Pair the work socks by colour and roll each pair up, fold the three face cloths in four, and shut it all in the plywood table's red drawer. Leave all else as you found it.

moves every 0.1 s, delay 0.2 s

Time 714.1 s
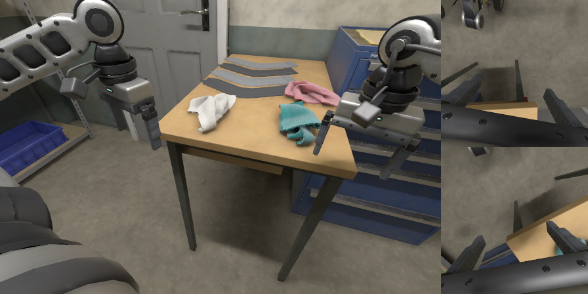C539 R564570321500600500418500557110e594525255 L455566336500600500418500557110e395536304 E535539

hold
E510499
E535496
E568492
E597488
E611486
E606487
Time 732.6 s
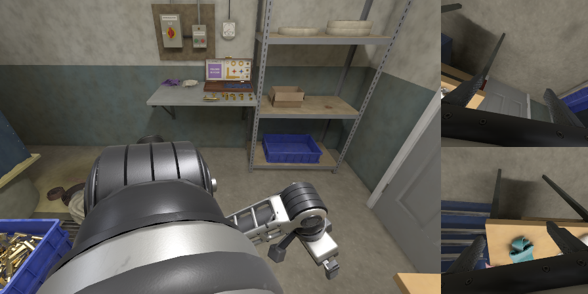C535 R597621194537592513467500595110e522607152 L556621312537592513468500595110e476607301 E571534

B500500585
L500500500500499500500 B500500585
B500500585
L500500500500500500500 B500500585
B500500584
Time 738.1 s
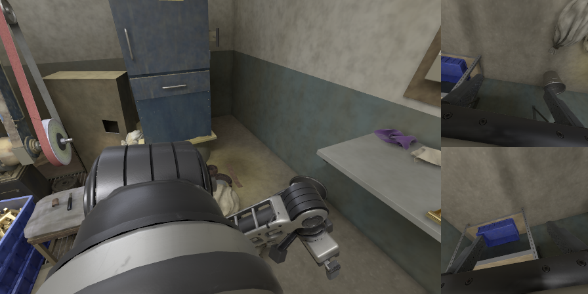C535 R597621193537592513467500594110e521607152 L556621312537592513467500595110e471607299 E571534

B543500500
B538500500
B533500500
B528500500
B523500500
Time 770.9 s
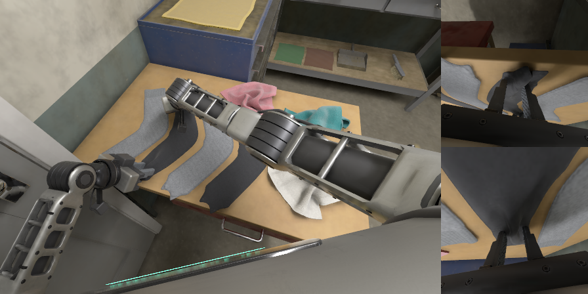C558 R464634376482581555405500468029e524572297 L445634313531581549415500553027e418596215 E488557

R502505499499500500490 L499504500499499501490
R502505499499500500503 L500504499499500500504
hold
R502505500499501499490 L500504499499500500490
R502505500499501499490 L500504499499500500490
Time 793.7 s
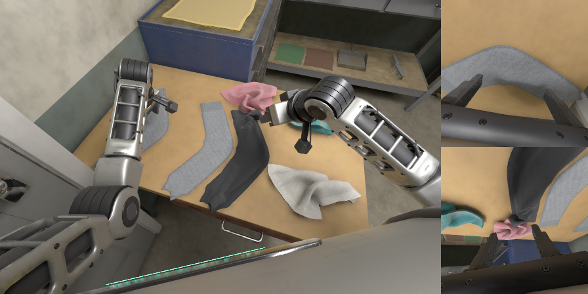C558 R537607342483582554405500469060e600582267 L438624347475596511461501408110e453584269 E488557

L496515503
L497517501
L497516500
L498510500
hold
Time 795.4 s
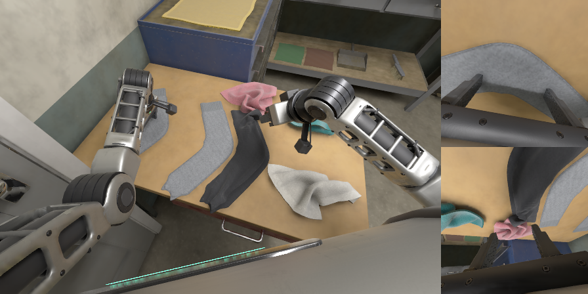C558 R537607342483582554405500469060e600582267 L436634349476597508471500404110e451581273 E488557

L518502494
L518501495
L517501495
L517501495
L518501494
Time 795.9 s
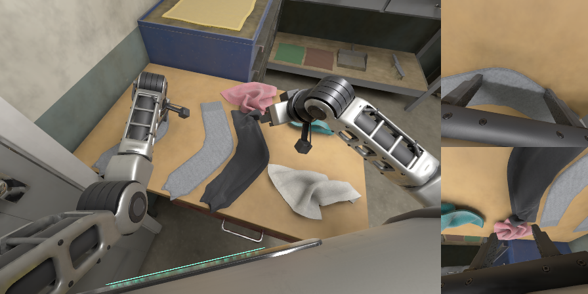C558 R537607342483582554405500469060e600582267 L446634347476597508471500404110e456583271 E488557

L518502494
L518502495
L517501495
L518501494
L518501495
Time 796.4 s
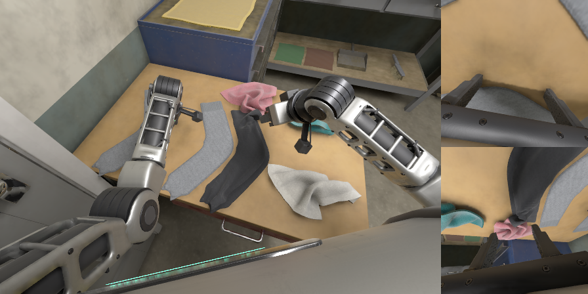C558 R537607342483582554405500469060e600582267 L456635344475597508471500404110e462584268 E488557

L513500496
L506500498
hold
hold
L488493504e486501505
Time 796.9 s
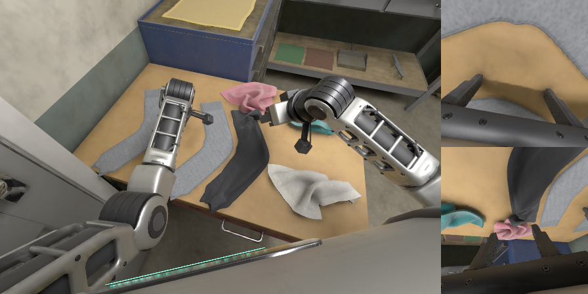C558 R537607342482582554405500469060e600582267 L462635342475597508471500404110e466584266 E488557

L476487508500499501500e474500510
L465490511e469498512
L461496511499500500500e472496511
L459499512
L461501512
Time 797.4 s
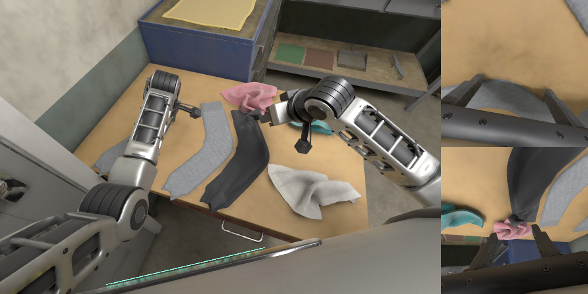C558 R537607342482582554405500469060e600582267 L451632345474596507472500404110e457584269 E488557

L470505509
L482509506
L492507503
hold
L500500500
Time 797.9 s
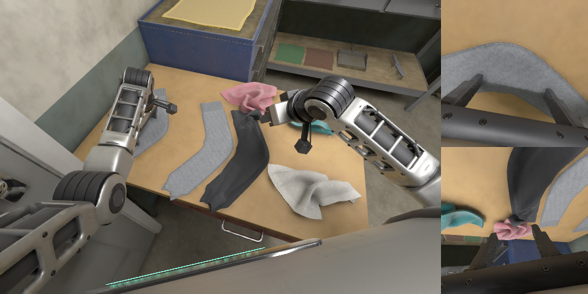C558 R537607342483582554405500469060e600582267 L435634350475597507472499404110e447581274 E488557

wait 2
L500501500
L500503500
L500504500
L500503499
L500504499
hold
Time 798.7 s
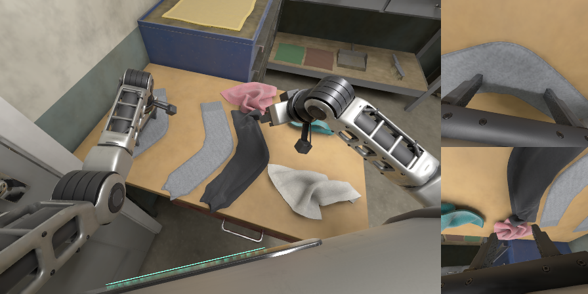C558 R537607342482582554405500469060e600582268 L435635350475596507472500404110e447581274 E488557

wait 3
L503504498
L507503497
L511504496
L512504495
L512503495
L512503495
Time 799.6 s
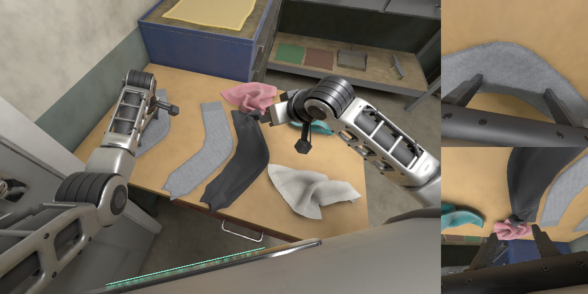C558 R537607342483582554405500469060e600582268 L437635350475596507472500404110e448581273 E488557

L513504495
L513504495
L510504496
hold
hold
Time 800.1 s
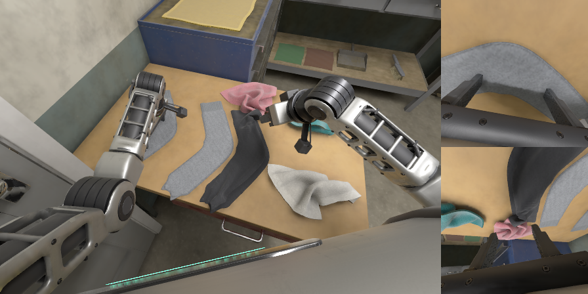C558 R537607342482582554405500469060e600582268 L443635348475596508472500404110e451582272 E488557

hold
L505504497
L511504495
L516504494
L518504493
L518504493
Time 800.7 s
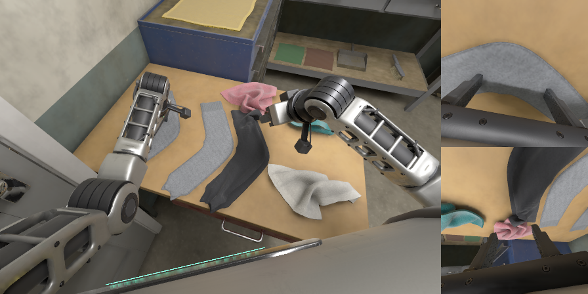C558 R537607342483582554405500469060e600582268 L446635347474596507472500404110e453583271 E488557

L518504493
L518504493
L517504493
L518504493
L518503493
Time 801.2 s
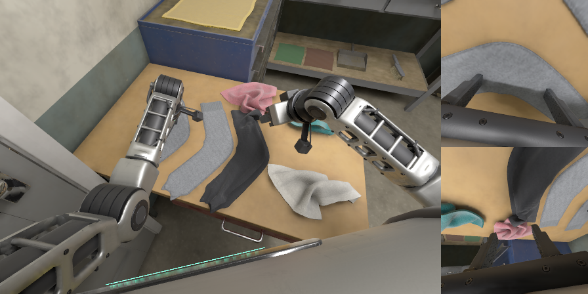C558 R537607342483582554405500469060e600582268 L455635344474596508472500404110e458584269 E488557

L514503495
L507503497
hold
hold
L498487498500507501490e491505497
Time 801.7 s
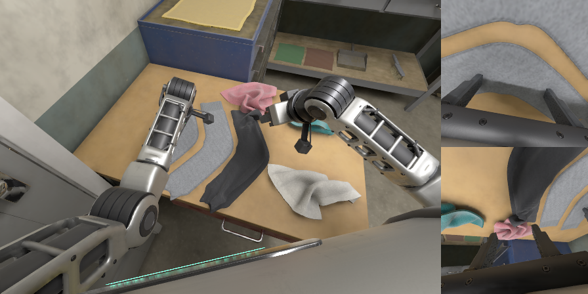C558 R537607342482582554405500469060e600582268 L462635342475596507472500404110e461584268 E488557

L496474496501515502490e485509494
L495467496501518502460e486508493
L496469496501517502460e490505496
L498480498501510502473
hold
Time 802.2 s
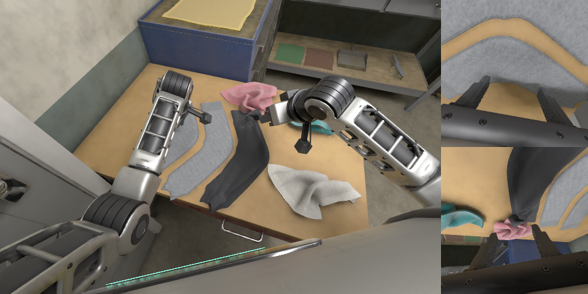C558 R537607342482582554405500469060e600582268 L461626341474596513455500411071e457587265 E488557

hold
L500500501
hold
L500501500499501499500
L499503498499504498500
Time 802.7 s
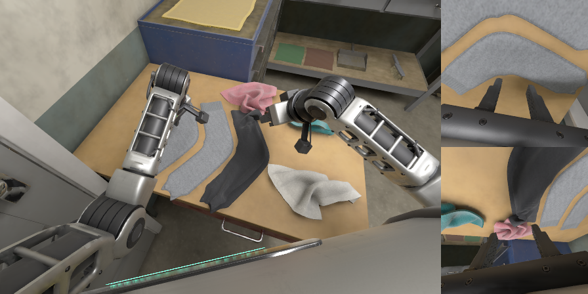C558 R537607342483582554405500469060e600582267 L460621340474595516447500415044e456588265 E488557

L498505496499508497500
L498508493498511495500
L498510491498515494500e496509487
L497510490499519493500e496511483
L496510488500522492500e493512481
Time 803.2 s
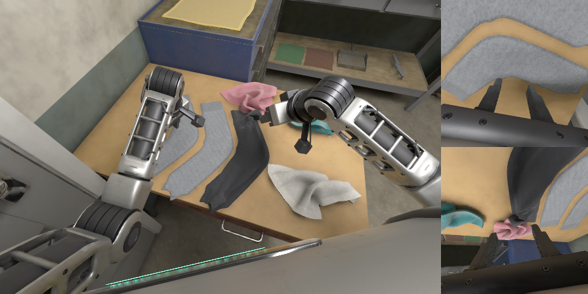C558 R537607342482582554405500469060e600582267 L460623339480597516439501421044e453590262 E488557

L493509486501524492500e491512478
L492507484503526493500e490512475
L491505483506527494500e489512473
L489502483509528495500e489511471
L487499483510529497500e489510471
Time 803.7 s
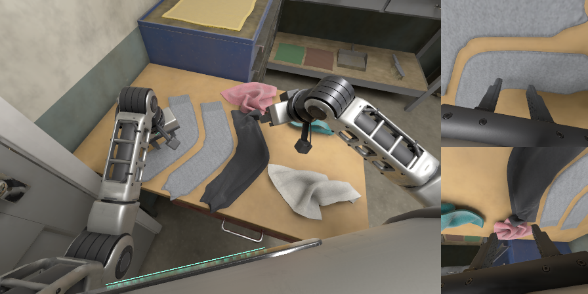C558 R537607342482582554405500469060e600582267 L457628332502598522413512453044e450596251 E488557

L487496482512528499500e489508471
L487493482513527501500e490507471
L488491483514526502500e491505472
L488490484514524504500e491503473
L490489485513521505500e492502476
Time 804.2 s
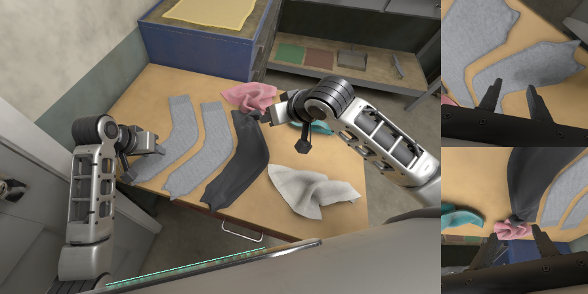C558 R537607342482582554405500469060e600582267 L451626322521591535402520506044e444601235 E488557

L491488486512518505500e493501479
L493490488511515505500e494501482
L495492491509512504500e495500486
L497494494506509503500e497499491
L498496497503505502500
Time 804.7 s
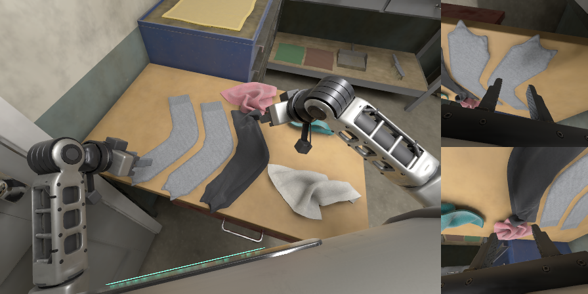C558 R537607342482582554405500469060e600582267 L445620314529584547411506545044e440602223 E488557

hold
L500500500
hold
hold
R480504508501499500497 L500502500500498500500
R460508516 L499504501500496500500
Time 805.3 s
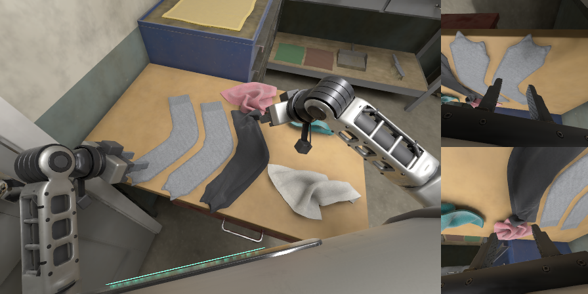C558 R537607342483582554405500469060e600582267 L445619312530582549415500553044e439602220 E488557

R451509520501499500500 L498505502501496500500
R452509519501499501495 L499504502501496500500
R453509518 L499504501500495500500
R453510519501499500500 L499504501500495499500
R452510519 L499505501501496499500
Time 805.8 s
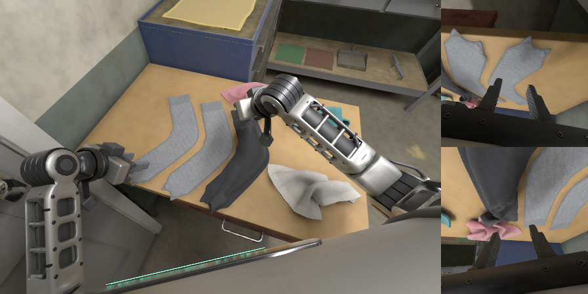C558 R518611349481582555405500468052e583588277 L444620313527581551412500548044e441602219 E488557

R453509519501499501495 L499504501501496500500
R453509519501498501500 L499504501501496500500
R453510519 L500504502501496500497
R453510519501499500500 L499504502500495500497
R453509519501499501495 L499504501500495500500
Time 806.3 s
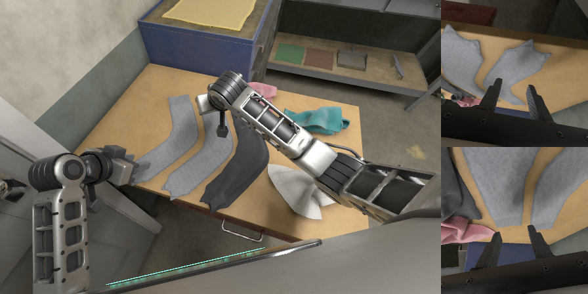C558 R490617360480581555406500465047e559589286 L444623314523580555408500540044e443602217 E488557

R454509519501499501500 L499504501501496500500
R456511518501499501500 L499505501501496500500
R469516516 L499510501
R484520513 L500515500
R492523512 L501517500
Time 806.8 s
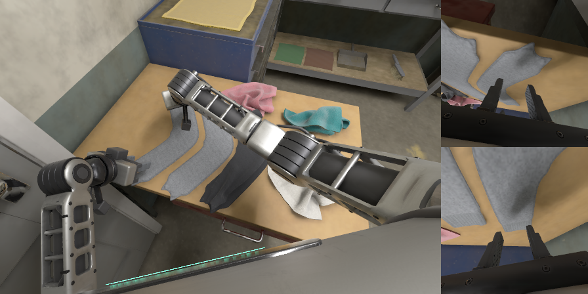C558 R465623370478580556407500464042e535581293 L443625314519580557405499532041e447602215 E488557

R494522511 L501516500
R496514507 L500510500
hold
hold
hold
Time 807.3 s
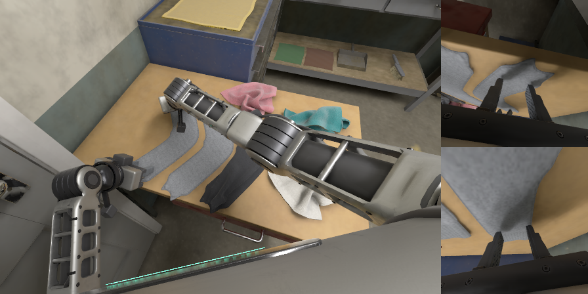C558 R461632375478580556407500464042e524573295 L443632314519580557405499532041e447602213 E488557

hold
R500502500 L500501500
R500503500 L500503500
R500503500 L500504500
R500502500 L500503500
R500503500 L500503500
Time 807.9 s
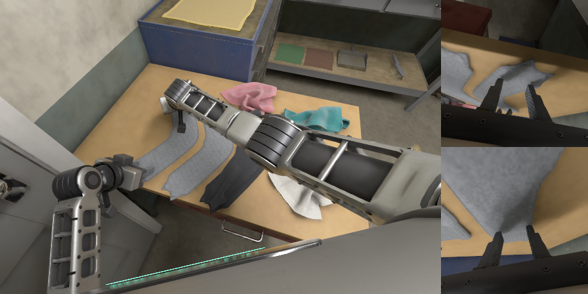C558 R461633375478580556407500464042e524573295 L443633314519580557405499532041e447602213 E488557

L500504500
R500502500 L500504500
L500504499
R500502500
hold
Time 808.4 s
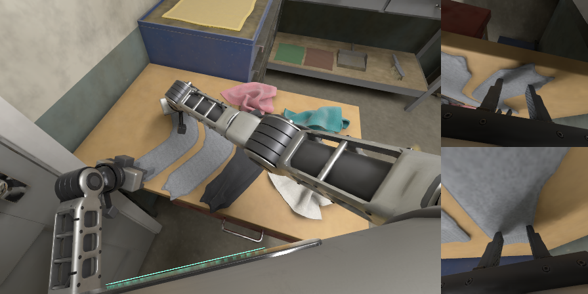C558 R461634375478580556407500464042e523573295 L443634315519580557405499532041e447602213 E488557

R500502500 L500504499499500500500
R500503500
hold
hold
R500503500499500500490 L500504500499500500490
L500504500499500500490
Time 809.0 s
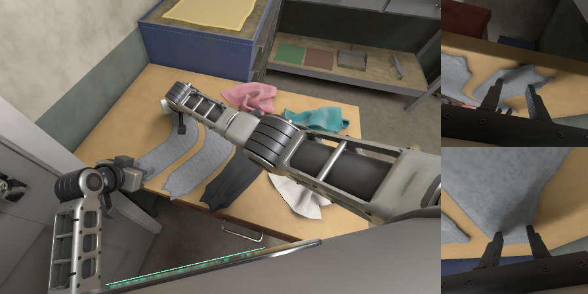C558 R461634375478579557407500464042e523573295 L443634315519579558405499532041e447602213 E488557

hold
R501504500500500499500
R501505500500500499490 L500504499499500500490
R501505500499500500490 L500504499499500500490
R502504500499500500503
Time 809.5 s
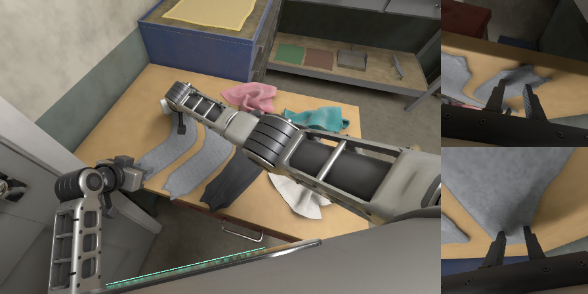C558 R461634376478579557407500463023e522572295 L443634315519579558405500532032e447602213 E488557

L499504500499500500503
R502505499499500499490 L499504500499500500492
R502505499499500499490 L500503500499500500490
hold
R501505500499501500500 L500504500
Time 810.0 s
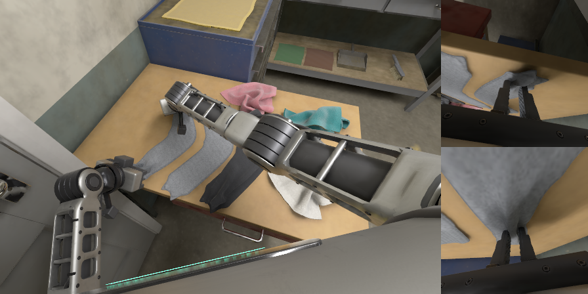C558 R461634376478579557407500463015e523572295 L443634315519579558405500532015e447602213 E488557

R502506500499501500492 L500504500499500500493
R502506499499500500492 L500504499499500500493
R502505499
R502505499499500499503 L500504500499500500504
R501505499499501499495 L500503500499500500495
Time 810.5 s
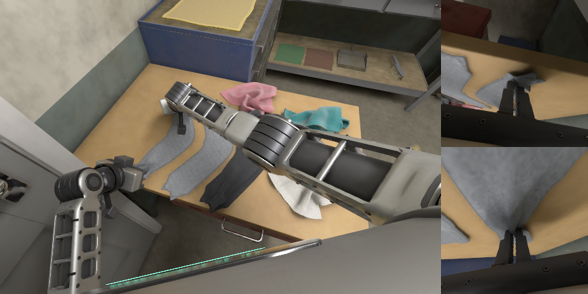C558 R461634376477579557407500463006e522573295 L443634315519579558405500532006e447602213 E488557

hold
L500504500
hold
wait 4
L500503500e493500500
Le478500498
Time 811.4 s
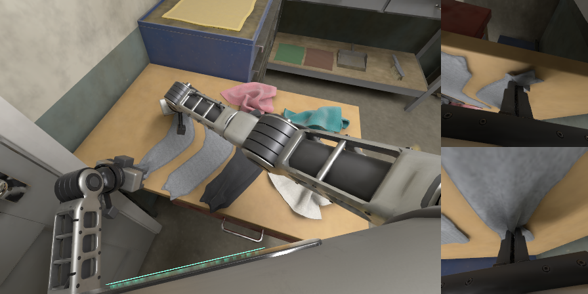C558 R461634376478579557407500464003e522572295 L443634315519579558405500532003e447602213 E488557

Le467498497
Le463496497
Le463494499
Le464492501
Le464491503
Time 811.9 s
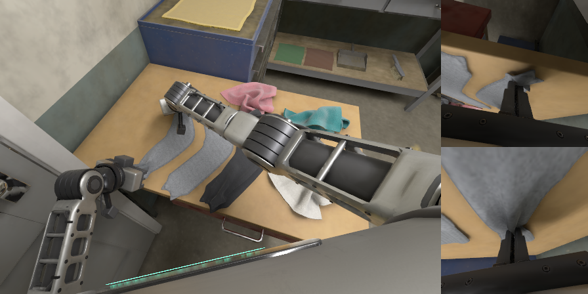C558 R461634376478579557407500464003e522572295 L443634315519579558405500532003e435601212 E488557

Le465489505
R502495499 L500493500e468489507
R502481500 L500479500498501500500e478491509
R501468501499499500500 L500468500e487495510
R500464500 L500464500
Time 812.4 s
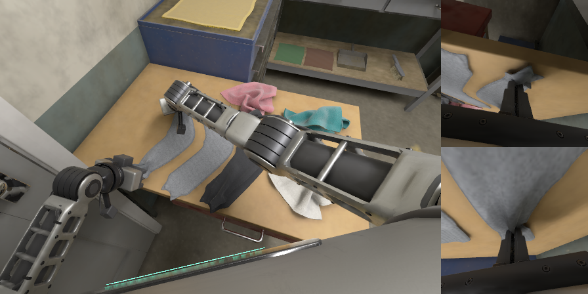C558 R462632375478580556407500464003e523573295 L443632314519580557405500532003e417596213 E488557

R505469498 L505468499
R512473497 L512472497
R517476496 L517475495
R517475496 L517475495
R517475495 L516476495
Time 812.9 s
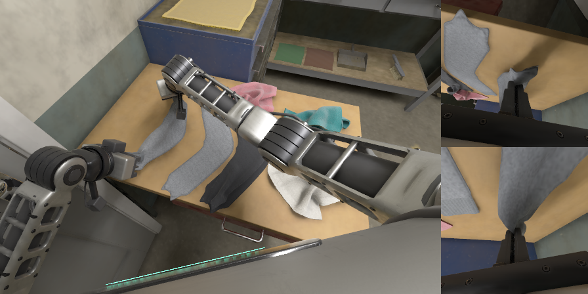C558 R465616374478580555407500463003e530576296 L446615313519580556405500532003e413595218 E488557

R517476495 L517476495
R522483494 L522482493
R528493492 L529492490
R533499490 L533498489
R534499490 L534500489
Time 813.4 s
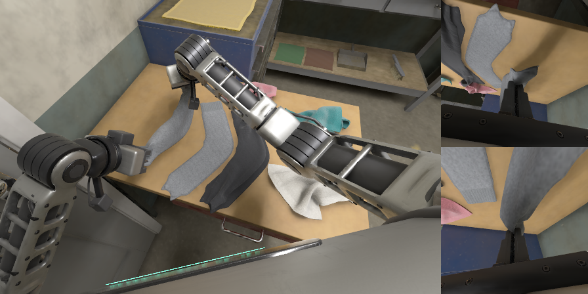C558 R475604371478580556407500463003e540579297 L457603310519580556405500532003e417596224 E488557

R534500490 L534499489
R534500490 L534499489
R534499491e530505492 L534499489
R534499491e530503492 L533500489
R534500490 L533500489
